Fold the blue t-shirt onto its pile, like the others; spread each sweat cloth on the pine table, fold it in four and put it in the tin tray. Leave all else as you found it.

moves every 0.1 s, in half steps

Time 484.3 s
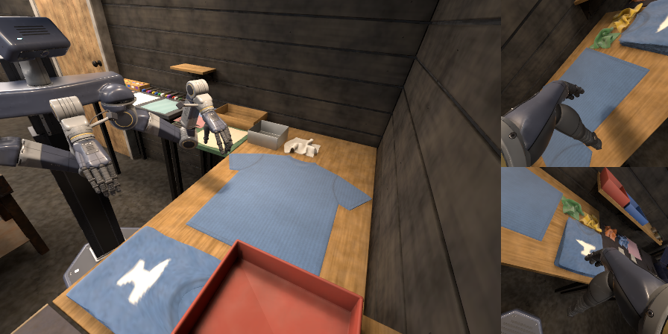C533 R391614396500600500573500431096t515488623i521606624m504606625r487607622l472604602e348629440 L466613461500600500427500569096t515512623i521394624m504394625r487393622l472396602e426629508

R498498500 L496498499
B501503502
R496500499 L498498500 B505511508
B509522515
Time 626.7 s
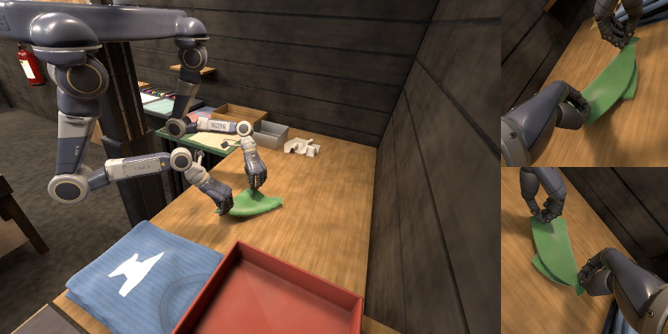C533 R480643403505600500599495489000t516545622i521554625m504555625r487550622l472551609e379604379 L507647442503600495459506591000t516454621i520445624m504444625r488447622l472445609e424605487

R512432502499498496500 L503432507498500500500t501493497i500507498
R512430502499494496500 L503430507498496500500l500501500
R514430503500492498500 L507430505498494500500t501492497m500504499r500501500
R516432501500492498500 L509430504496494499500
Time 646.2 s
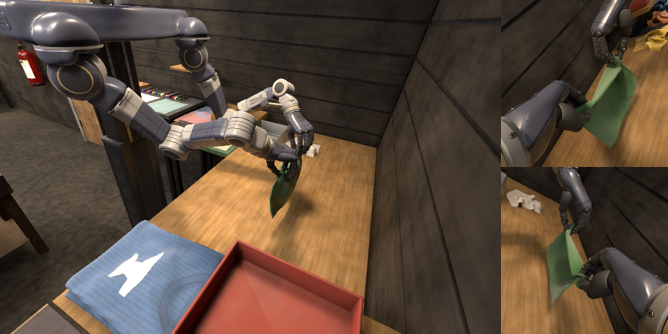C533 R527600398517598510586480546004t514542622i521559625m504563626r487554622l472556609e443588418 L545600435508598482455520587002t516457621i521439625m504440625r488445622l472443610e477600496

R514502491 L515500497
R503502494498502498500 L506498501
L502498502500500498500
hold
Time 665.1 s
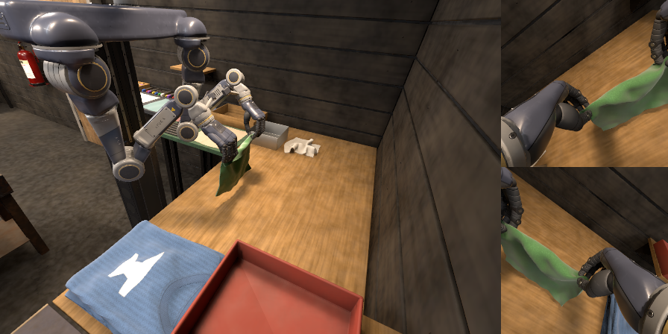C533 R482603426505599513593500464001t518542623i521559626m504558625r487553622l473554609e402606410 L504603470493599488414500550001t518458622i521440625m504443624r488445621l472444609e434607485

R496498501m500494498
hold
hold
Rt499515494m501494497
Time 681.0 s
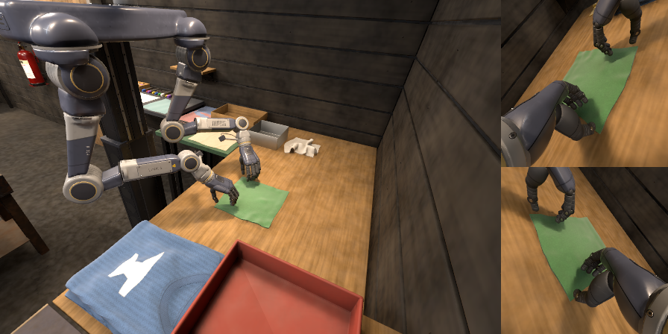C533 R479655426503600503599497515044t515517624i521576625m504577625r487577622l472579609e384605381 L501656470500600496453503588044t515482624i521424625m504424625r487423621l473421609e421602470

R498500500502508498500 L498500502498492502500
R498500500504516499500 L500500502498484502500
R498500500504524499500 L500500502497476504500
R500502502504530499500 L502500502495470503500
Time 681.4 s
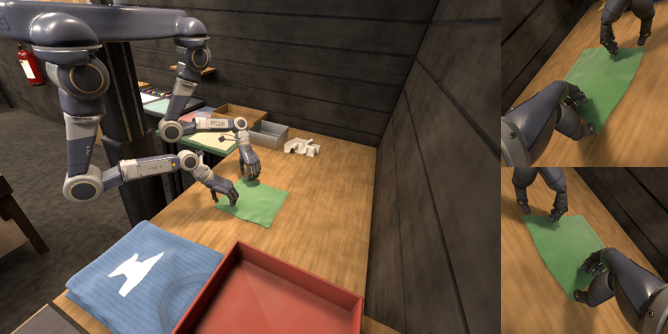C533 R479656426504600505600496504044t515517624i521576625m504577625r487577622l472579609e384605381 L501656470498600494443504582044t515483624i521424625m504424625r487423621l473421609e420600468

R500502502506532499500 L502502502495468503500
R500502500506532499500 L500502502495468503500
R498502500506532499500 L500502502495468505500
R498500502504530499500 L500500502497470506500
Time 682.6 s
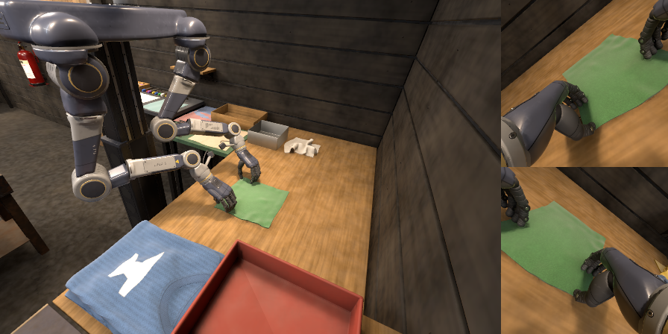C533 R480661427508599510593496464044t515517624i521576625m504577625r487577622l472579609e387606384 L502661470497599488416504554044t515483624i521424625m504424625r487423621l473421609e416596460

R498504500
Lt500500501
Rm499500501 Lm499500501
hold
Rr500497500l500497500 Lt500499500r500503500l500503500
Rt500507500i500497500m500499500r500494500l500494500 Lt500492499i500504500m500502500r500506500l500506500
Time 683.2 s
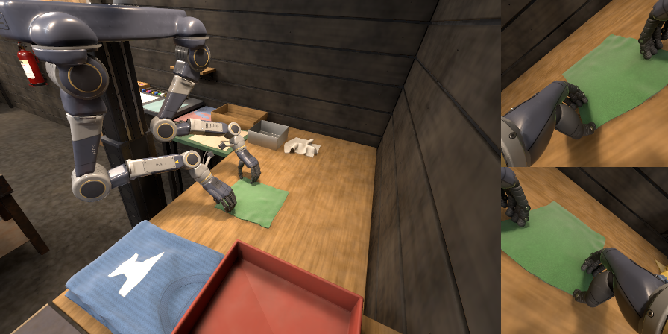C533 R480661427508599510593496464044t515517624i521576625m504576625r487576622l472578609e387606384 L502661470497599488416504554044t515482625i521424625m504424625r487424621l473422609e416596460

R500504500t501514498i500493499m500497499 L500504500t501486497i500507499m500503499
Rt501518497i500491499m500495499 Lt501483497i500509499m500505499
Rt501515497i500492499m500494499r500497500l500497500 Lt501486497i500507499m500505499r500503500l500503500
R500502498i500494499m500495500r500496500l500496500 L500502500498500500500i500505500m500505500r500503500l500504500
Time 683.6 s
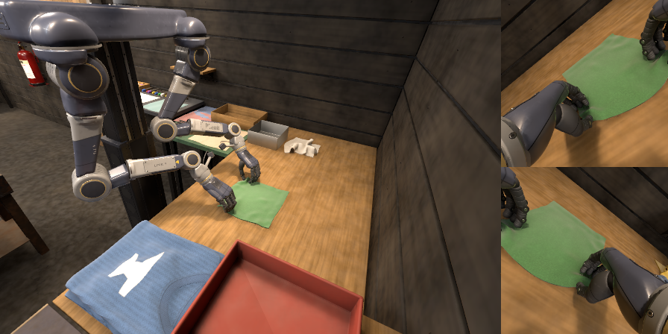C533 R480661427508599510593496464021t516534622i521567624m504572624r488571622l472573609e387606384 L502661470497599488416504554021t516466622i521432624m504428624r488430621l473427609e416596460

R500502498m500495500r500495500l500495500 L500502500i500504500m500505500r500504500l500505500
R500502500498500498500t499499501i500498500r500495500l500495500 L500502498t500499500r500504500l500504500
R500502500t499500500i500498500m500497500r500496500 L500502498t500499501i500503500m500504500r500504500l500503500
R500502498m500498500r500497500l500497500 L500502498500500500500r500503500l500503500
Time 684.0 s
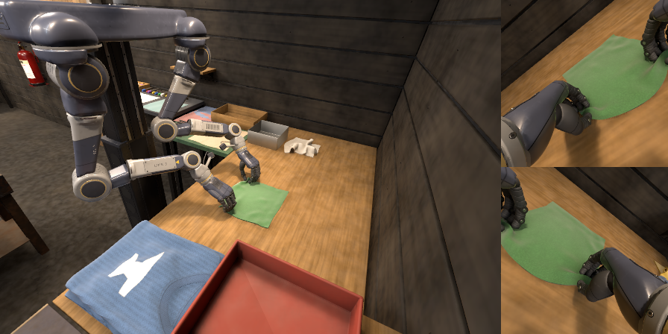C533 R481661426509599509593495465014t516537622i521563624m504568624r488565622l472567609e387606385 L503661469497599487416505554013t517463621i521437624m504432624r488435621l472433609e417596461

R502502498t500503500i500497500m500497500r500497500 L500502498t500496499i500503499m500504500r500503500l500503500
R502502498t501506499i500496500m500497500l501498500 L500502498498500498500t500495499i500504499m500504500r500503500l500503500
R502500498500500498500t501507498i500496499m500497500r500498500 L502500498t500494498m500504500l500503500
Rt500506498i500496499m500497500r500498500l500497500 Lt500494499i500504500m500504500r500502500
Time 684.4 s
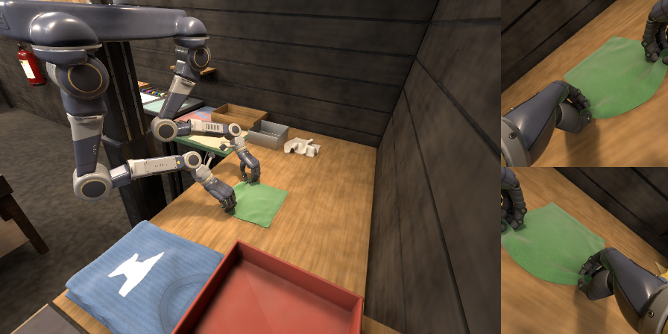C533 R481661426509599509593495464007t516540621i521560624m504564624r488562622l472565609e387606385 L503661469499599487416506554007t517460621i521440624m504436624r488438621l472436609e417596461

R502502498498500498500t500505498i500496499m500497500r500498500 L500502498498500500500r500502500l500502500
L502502498498500498500t499494498i499504499m500503499r500502500l500502500
R502500500498500498500t500506498i499496499m500498500r500499500l500498500 L502502498498500498500t499493498i499505499m501503500r500503500l500503500
R502500498m500498500r500499500 L502502498498500498500m501503500
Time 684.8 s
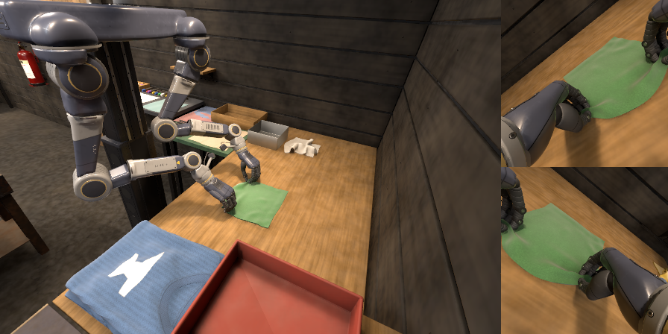C533 R482661426511599508593492465004t516541621i521559624m504562624r488559621l472562609e387606385 L504661468500599485416508554003t517458621i521440624m504439624r488441621l472439609e417596461

R502502498500500498500i500495499 L502500498498500498500i500506499
R502502498499500496500i500495499m500498500r500499500 L502502498498500498500t500492497i500507498m500503499r500502500l500502500
Rt500507498l500499500 L502502500498500498500
Ri500495499m500498500 Lt500491497r500502500
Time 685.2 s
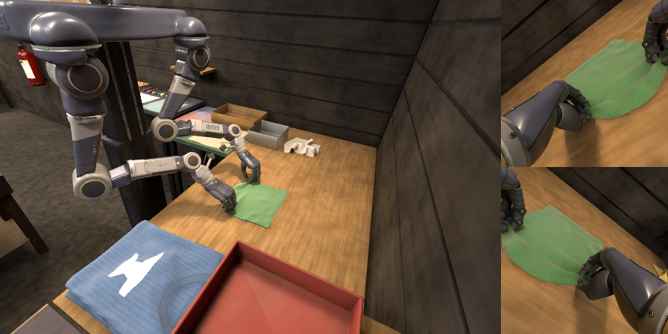C533 R483661425513599508593490465004t516541621i521558624m504561624r488558621l472560609e387606385 L504661468502599484416510554002t517458622i521441625m504441624r488443621l472442609e417596461

Rt500508498r500499500l500499500
Ri500494498m500497499l500498500 Lm500503500
R500502500t500509497i499493498r500498500 Li500507498
Rm501496499 Ll500501500
Lt500490497i500508498m500503499r500501500
hold
Rl500499500 Lt500490496i499508497m500504499l500501500
Ri500493498 Lt500489496i499509497r500501500
Rr500499500 Ll501501500
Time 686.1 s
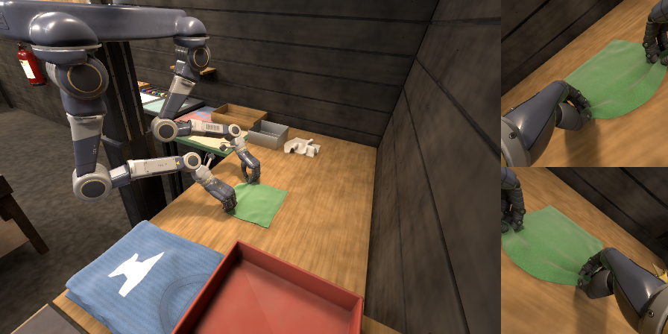C533 R483661425513599508593490465003t516541622i520558625m504560624r488556621l472557609e387606385 L504661468502599484416510554001t517458622i521441625m504442625r488446621l472444609e417596461

hold
Rt500510496 Lr500501500l500501500
Ri500492497m500496499
hold
R500498500 L500500500i500510497
R500494500503500505500 L500494500501500504500
R502486498505500507500 L502486500504500509500m500504499
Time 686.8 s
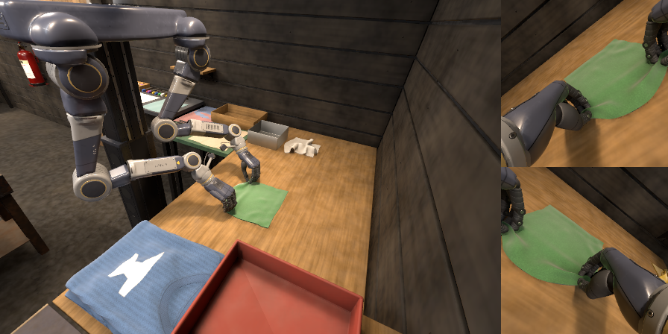C533 R483661425513599508593491465002t517541622i521558625m504559625r488555621l472557609e387606385 L504661468501599484416510554001t517458623i521441626m504442625r488447621l472445609e417597461

R506478499504500509500 L506478499506500509500t500488495m500505498
R511472496506500513500 L509472496506500511500r500501500l500501500
R514468492507500516500 L514468491507500516500e519514516
R518468491507500516500 L520468490507500516500
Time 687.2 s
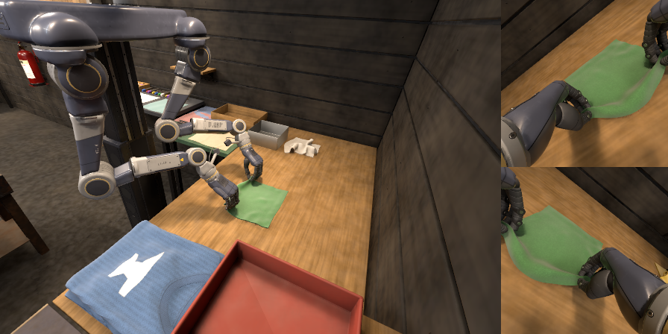C533 R485656424504599512593501464002t517541622i521558625m504559625r488555621l472557609e389607389 L506656467493599489416500554001t517458623i522442626m504443625r488447621l472445609e419599464

R527468489509500516500l501499500 L527468489507500516500
R531470486509500516500 L531470486507500516500
R534474484507500516500r500499500 L532474484507500516500
R534480482507500516500t500511496 L534480482507500516500
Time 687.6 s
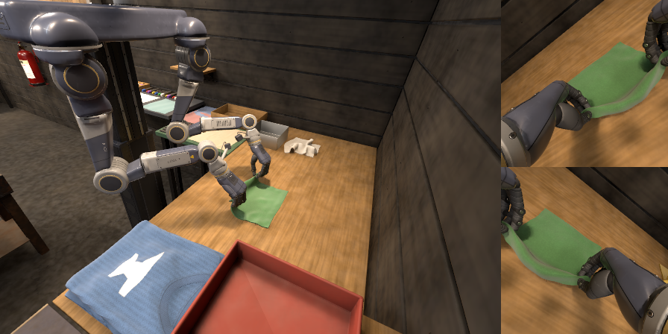C533 R491649421490598519592516465002t517541622i521557625m504559625r488555621l473556609e398608397 L513649464479598496417484554001t517459623i522442625m504443625r488448621l472446609e428604475

R536482481507500516500 L536482483507500516500
R539486479509500516500 L538486481507500516500
R541492479509500516500e565488541 L539492479509500516500
R541498479507500516500 L539498479509500516500
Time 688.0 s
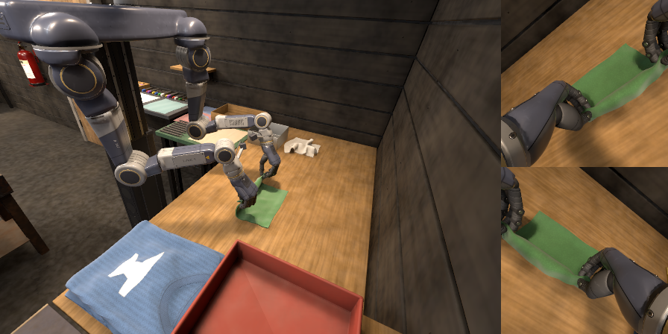C533 R499646417480595525590528466003t517541622i521557625m504559625r488554621l473556609e411606405 L520646461468595501420472553001t517459623i522442625m504443625r488448621l472446609e447607495

R538500481507500516500 L538502481507500516500
R537504479507500516500 L538504481507498516500
R534510480507500516500 L534508480507498516500e588470527
R532516482507500516500 L532514484507500516500
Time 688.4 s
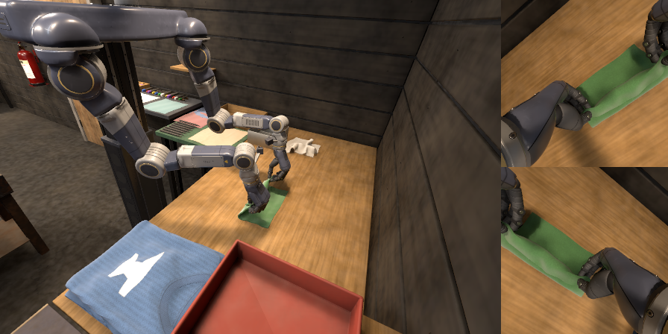C533 R508647413466589531585543469003t517540623i521557624m504559625r488554621l473556609e426601410 L530647456455589508425457550001t517459623i522442625m504443625r488448621l472446609e468602505

R530520483508500514500 L529518485507500516500
R525522487508502514500 L523522486507500516500i499509497
R518526489507502516500 L518526489508500514500
R512526490508500514500 L514526491506500511500
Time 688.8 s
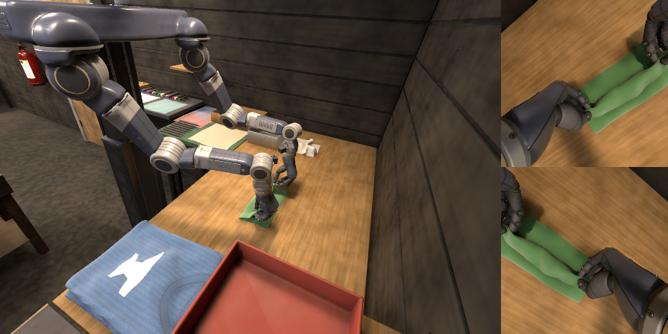C533 R514652410456582537578555472003t517540623i521557624m504559625r488554621l473556609e438594409 L535652454444581514431445547001t517459623i521442625m504443624r488448621l472446609e482596503

R507524493506500511500 L507524493506500511500
R503518496504500509500 L503518496504500509500
R500512498503500507500 L500512498503500507500
R498508500502500502500 L498508500
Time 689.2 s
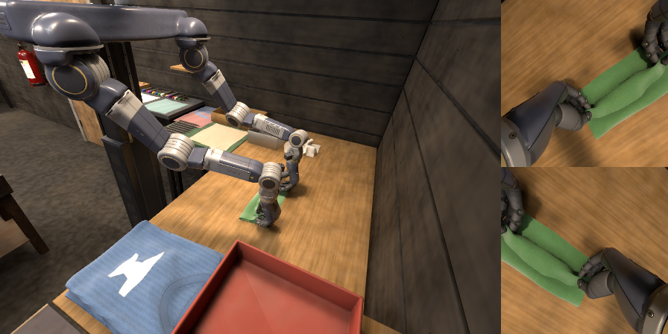C533 R515657410449576540574563474003t517540623i521557624m504558625r488554621l473556609e445590406 L537657453438576517436438545001t517459623i521443625m504443624r488448621l472446609e488593500

Rm500497499
hold
hold
R498498500
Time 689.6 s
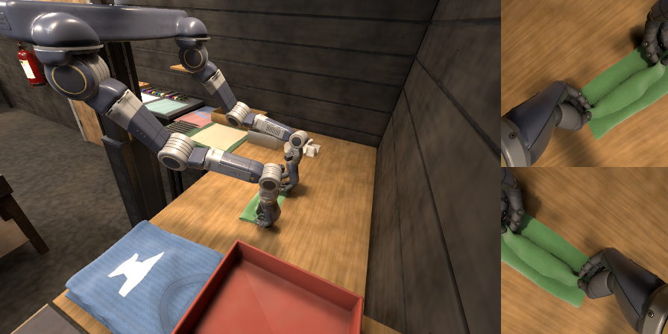C533 R515657410449576540574563474003t517540623i521557624m504558624r488554621l473556609e445590406 L537657453437576517436438545001t517459623i521443625m504443624r488448621l472446609e488593500

R509500498496500489500t500510496i499494498r500501501l500501500 L505500493496500489500t500489496i499508497m501503499r500499500l500499500
R519500496490500478500t499502499i500499500m500501500r500505501l499505500 L515502487490500478500t499498499i499503499m500499500r500495500l500495500
R517500495487500473500t499493501i500504501m500504501r500508500l500506500 L514500489487500473500t499507501i500496500m500495501r500491500l501493500
R515498495487500473500t499490502i500506501m500505501r500508500l500508500 L514498491487500473500t499509501r500492500l500493500
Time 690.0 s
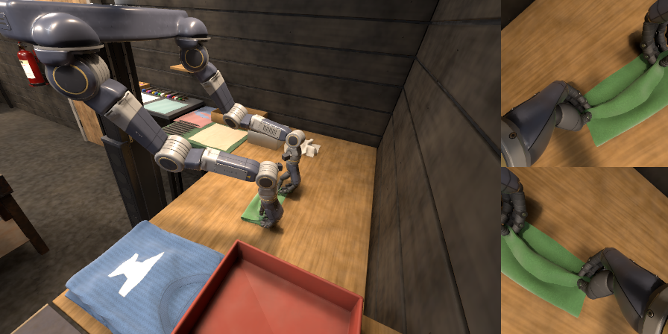C533 R519658409458583536580553472004t516539623i521558625m504559625r488557622l472559609e441593407 L540658451446583513430447548003t516460623i521442625m504442625r488445621l472443609e483596501

R514500492487500473500t499488502i500508501m500506501r500507500l500508500 L514498491487500473500t499513501i500492500m500493500r500491500l500492500
R514500491487500473500t499493501i500505500m500503500l500505500 L514500491487500473500t499507501i500496500m500497500r500496500l500495500
R514500491487500473500t500495500i500504500m500504500r500505500l500505500 L514500491487500473500t500506500i500495500m500495500r500494500l500493500
R516498491487500473500 L514498491487500473500
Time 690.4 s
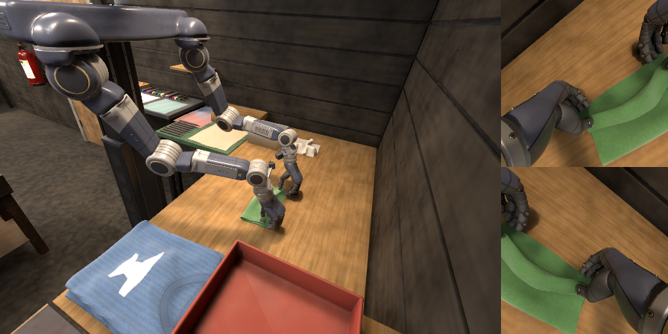C533 R523658407476593527589532467022t515528625i521565625m504565625r488565622l472567609e433598408 L544658449464593503421468552021t515472624i521436625m504436625r488436621l472434609e475600502

R514500492487500473500 L512498490487500473500t500502500
R512500492487502475500 L512498492487500475500
R514500492493500484500 L514498491491500484500e491502504
R514498491 L514500491
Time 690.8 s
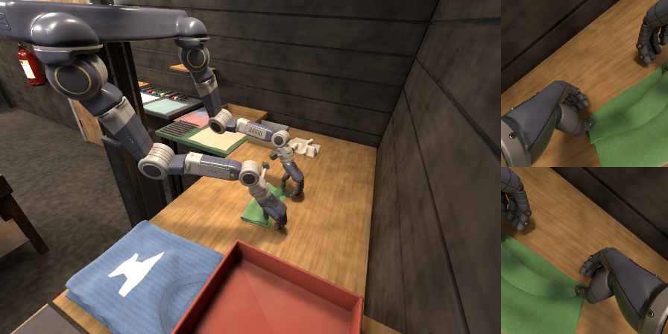C533 R528658405495598517593511465026t515526624i521567626m504567626r488568622l472570609e428600407 L548658446483598494417489554026t515474624i521433625m504433625r488432621l472430609e468603502

R510500492 L509500494
hold
hold
L496496501
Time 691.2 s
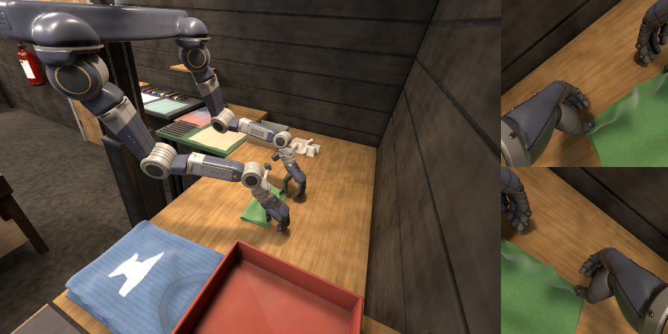C533 R530659404495598517593511465026t515526624i521567626m504567626r488568622l472570609e429600407 L550659445483598493417489554026t515474624i521433625m504433625r488432621l472430609e470602503

hold
hold
hold
R507498495 L507500495
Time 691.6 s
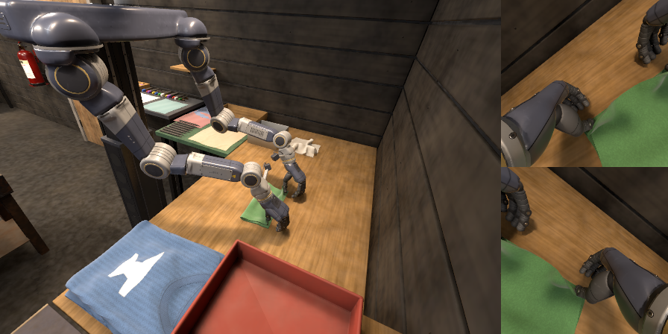C533 R530659404495598517593511465026t515526624i521567626m504567626r488568622l472570609e429600407 L550658445483598493417489554026t515474624i521433625m504433625r488432621l472430609e470602503

R514498491 L516498491
R518498489 L518498489
R519498487 L519498487
R518498489 L518498489
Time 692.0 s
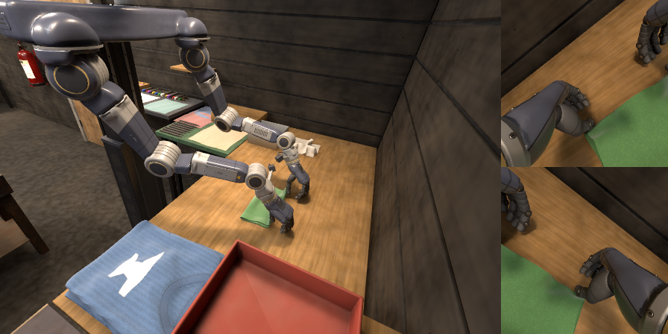C533 R533659402495598518593511465026t515526624i521567626m504567626r488568622l472570609e434597407 L554659444483598494417489554026t515474624i521433625m504433625r488432621l472430609e475600502

R518496489t500498500i500502500m500502500r500502500l500502500 L518496489t500502500i500498500m500498500r500498500l500498500
R518490489 L516490489
R516482489t500497500i500503500m500503500r500503500l500503500 L516480489t500503500i500496500m500496500r500497500l500497500
R512470490t500497500i500503500l500503500 L514468491
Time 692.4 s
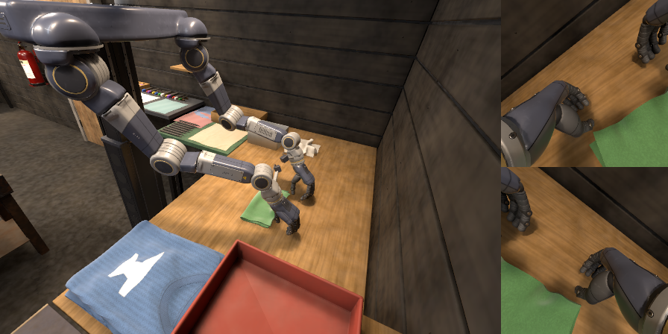C533 R539657400495598518593511465030t515524624i521569626m504570626r488570622l472572609e438595406 L559657441483598494417489554030t515476624i521431625m504430625r488430621l472428609e481597501

R509458494t500497500i500503500m500503500r500503500l500503500 L509456494t500504500i500496500m500497500r500497500l500496500
R507446495t500497500i500503500m500503500l500503500 L505446495m500498500r500497500
R503444496r500502500 L502444498m500498500
R498464500 L500464500
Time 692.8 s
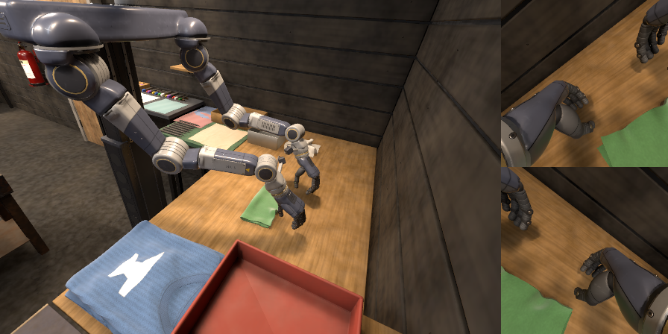C533 R541648398495598517593511465036t515521624i521572626m504573626r488573622l472575609e440593406 L561647440484598493417490554037t515479624i521427625m504427625r487427621l472425609e483596502

R498488500 L498488500
R498498500
hold
B500501500
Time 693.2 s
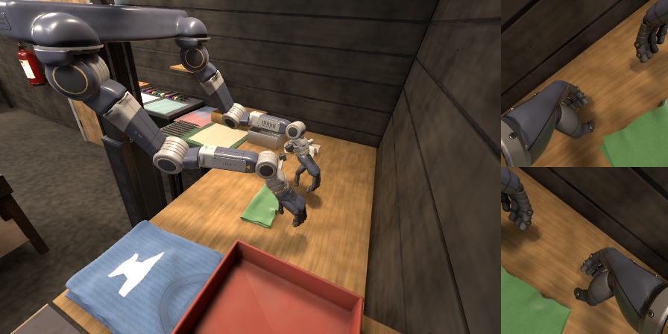C533 R541645398495598517593511465038t515521624i521573626m504573626r488574622l472576609e440593406 L561645440483598493417489554038t515480624i521427625m504426625r487426621l472424609e484596502

B502508500
B505521500
B508535500
B510544500
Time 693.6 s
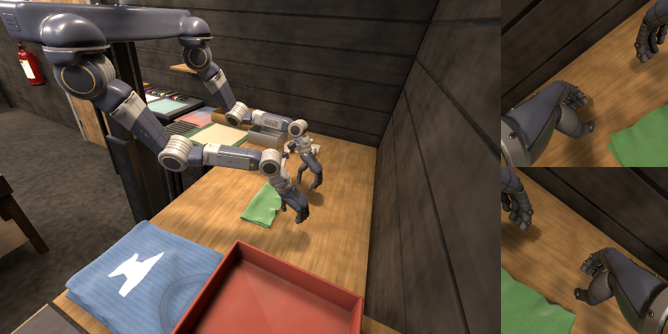C533 R545645404495598518593511465038t515521624i521573626m504573626r488574622l472576609e446593413 L566644445484599494417490554038t515480624i521427625m504426625r487426621l472424609e489596508

B511547500
B510544500
B508535500
B505521500
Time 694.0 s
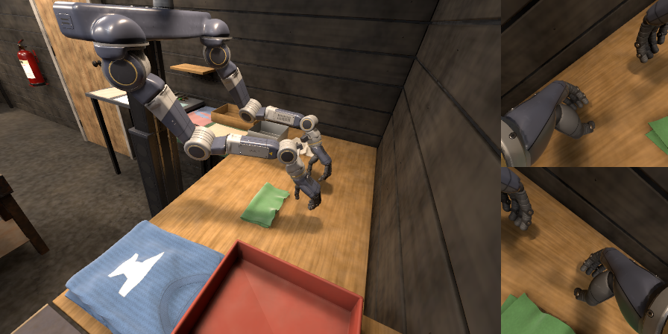C533 R560645421494598517593511465038t515521624i521573626m504573626r488574622l472576609e458593428 L580645463483598493417489554038t515480624i521427625m504426625r487426621l472424609e502596523

hold
hold
hold
hold
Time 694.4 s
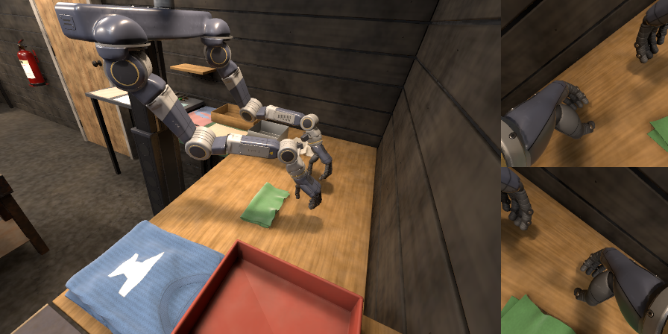C533 R559645420495598518593511465038t515521624i521573626m504573626r488574622l472576609e459594429 L579644462484598494417490554038t515480624i521427625m504426625r487426621l472424609e503596525

R503500507498500500500
hold
hold
hold
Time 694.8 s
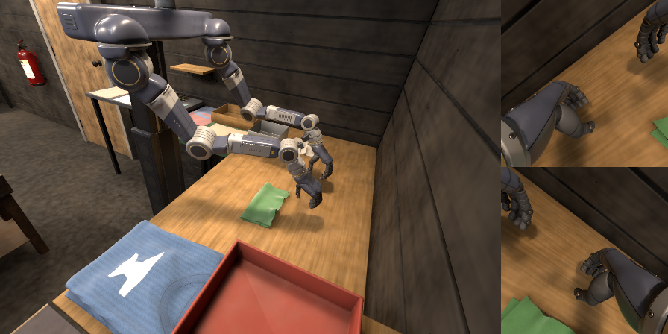C533 R560645422495598517593511465038t515521624i521573626m504573626r488574622l472576609e459593429 L580645463483598493417489554038t515480624i521427625m504426625r487426621l472424609e503596525

hold
hold
R492498498500496498500t500497500i500503500m500503500r500503500l500503500 L497498504500502500500
R486500497498490498500t500496500 L496498509500504500500
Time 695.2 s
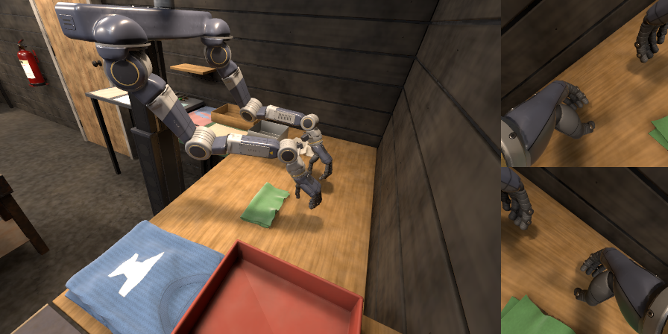C533 R559645421495598517594510466039t515520624i521574626m504574626r488574622l472576609e459594429 L580645463483598494417489555038t515480624i521427625m504426625r487426621l472424609e503596525

R480500496498484498500t500495500i500505500m500504500r500504500l500504500 L496496511500506498500
R473500495501480496500i500503500l500503500 L493494513500508498500
R465502491499474494500 L493494517500510498500
R461504490499470494500 L492494519500512498500t500501500i500499500r500499500l501499500
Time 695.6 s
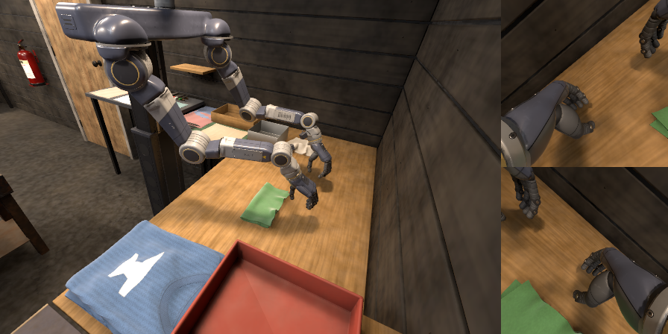C533 R555645420496599516597508478047t515516624i521578626m504578626r488578622l472580609e453598427 L580644466484599495420490559038t515480624i521427625m504426625r487426621l472424609e501596527

R459504490499466494500 L491494523502514498500
R455504489499464494500 L491494527502514498500m500499500l500499500
R455502489499464494500 L490492529500514498500
R456502487499466494500 L490492529501516496500t500501500
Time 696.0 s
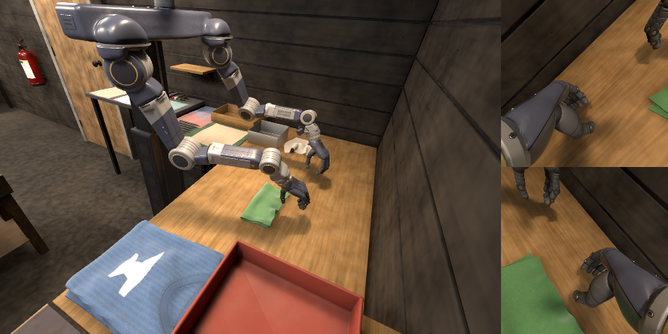C533 R546646418497599513600503504048t515515624i521578626m504578626r488578622l472581609e445602424 L578643472485599497426491567039t515480624i521426625m504426625r487425621l473423609e500596529

R457502490500466492500 L490492529503516496500
R457504490500464492500 L490494529502516498500i500499500r500499500
R455504489499464494500 L492494529500516498500
R455504489499464494500 L492492529500516498500m500499500l500499500
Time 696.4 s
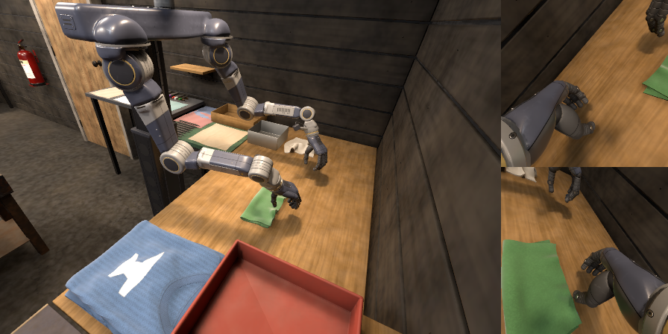C533 R537647416499599512595497531048t515515624i521578626m504578626r488578622l472581609e439604421 L577642478487599500435492575040t515481624i521425625m504426625r487425621l472423609e498596532

R455504489499464494500 L490492529502516498500
R458504488499466494500 L490492531502516498500t500501500
R457504490499466494500 L490492529501516496500
R455502489499464494500 L492492529501516496500i500499500
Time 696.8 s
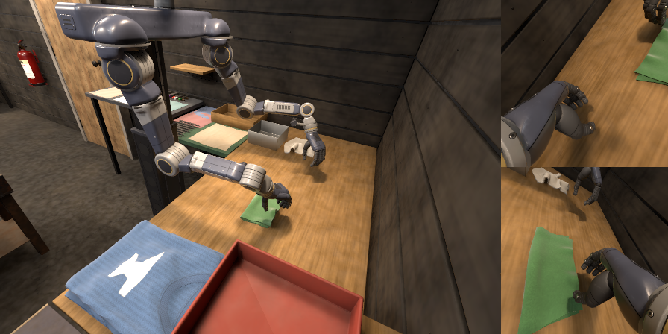C533 R527648413502599511581492558048t515515624i521578626m504578626r488578622l472581609e436605419 L575640486490599502445492583042t515481624i521425625m504425625r487424621l472422609e497596535

R455504489499464494500 L490494529502516498500
R458504488499466494500 L490492529502516498500m500499500r500499500l500499500
R457504490499466494500 L490492529500516498500
R459504490499468494500 L492492531500516498500t501501500
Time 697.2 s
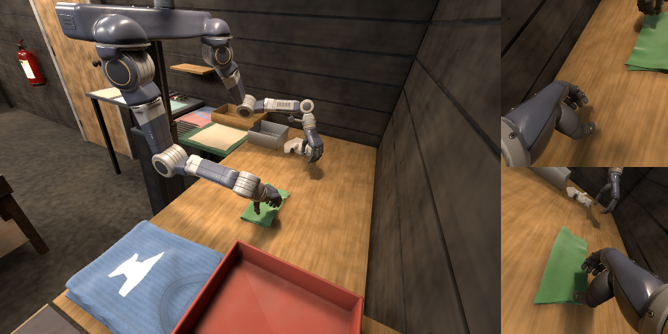C533 R519649411504599511565489575048t515515624i521578626m504578626r488578622l472581609e434606417 L574639491492600504455492589042t514482624i521424625m504424626r487424621l472422609e496595537

R465504491499472496500 L490492529502516498500
R471502492498478498500 L490494529503514496500t500501500r500499500e502492519
R479500494498484498500 L490494529501516496500e500492518
R484504497500488498500 L490492531500516498500t500501500i500499500m500499500l500499500
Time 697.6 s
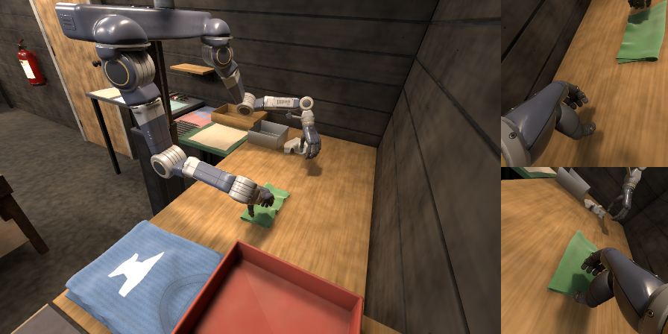C533 R512650410505599511548488587048t515515624i521578626m504578626r488578622l472581609e434606416 L573638498494600506466492594043t515483624i521424625m504424626r487423621l472422609e496594541

R490522498 L490492529502516498500
R496538499500498500500 L493494525502514498500
R498528500 L495496515
R498508500 L497498506500502500500
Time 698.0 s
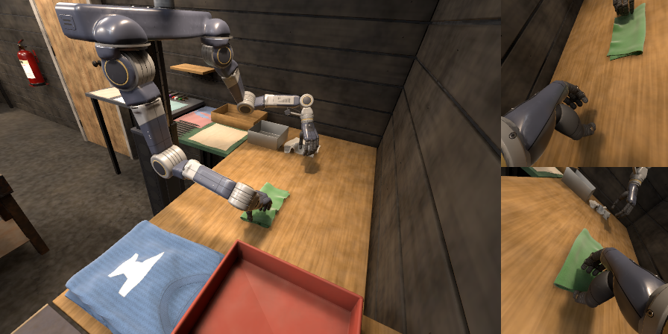C533 R510656409505599511544488589048t515515624i521578626m504578626r488578622l472581609e434606416 L571637505497600508476492597045t515483624i521423625m504423626r487423621l472421609e496593543

hold
hold
R498512498
R497524495
